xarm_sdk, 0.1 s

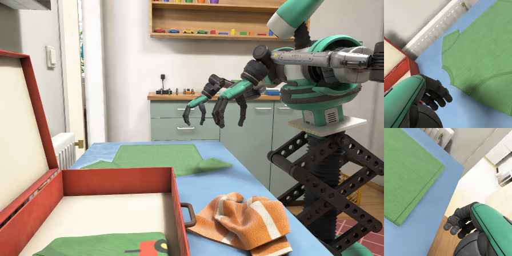R 492 -260 92, -1 0 -100, 100 0 -1, 45, tips 15 17 124, 21 77 125, 4 77 125, -12 77 122, -28 79 109. L 449 242 166, -5 1 -100, -100 7 5, 45, tips 15 -17 124, 21 -77 125, 4 -77 125, -12 -78 122, -27 -80 109. Base. Camera 686 1139 304, -12 -98 -17, -99 12 1
right.set_servo_cartesian([492.5, -260.0, 91.9, -179.6, 0.2, 89.8])
right.set_gripper_position(395)
right.move_thumb(15.1, 17.3, 124.1)
right.move_index(20.9, 76.7, 125.4)
right.move_middle(4.1, 77.1, 125.1)
right.move_ring(-12.4, 77.3, 121.7)
right.move_little(-27.6, 79.3, 109.0)
left.set_servo_cartesian([449.4, 242.4, 166.1, 177.0, 0.6, -94.3])
left.set_gripper_position(396)
left.move_thumb(15.3, -17.1, 124.2)
left.move_index(20.9, -76.8, 125.4)
left.move_middle(4.1, -76.9, 125.1)
left.move_ring(-12.4, -77.5, 121.7)
left.move_little(-27.5, -79.8, 109.0)
base.move(0.0, 0.0, 0.0)

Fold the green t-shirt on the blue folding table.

right.set_servo_cartesian([506.6, -224.4, 88.4, -179.7, 0.2, 90.1])
right.set_gripper_position(394)
right.move_thumb(15.3, 17.0, 124.2)
right.move_index(20.9, 76.3, 125.5)
right.move_middle(4.1, 77.0, 125.2)
right.move_ring(-12.4, 77.1, 121.7)
right.move_little(-27.5, 79.2, 109.0)
left.set_servo_cartesian([453.3, 210.5, 135.3, 178.4, 0.5, -92.8])
left.set_gripper_position(397)
left.move_thumb(15.4, -16.8, 124.2)
left.move_index(20.9, -77.0, 125.4)
left.move_middle(4.1, -77.1, 125.1)
left.move_ring(-12.4, -77.0, 121.7)
left.move_little(-27.4, -79.7, 109.0)
base.move(0.0, 0.2, 0.0)
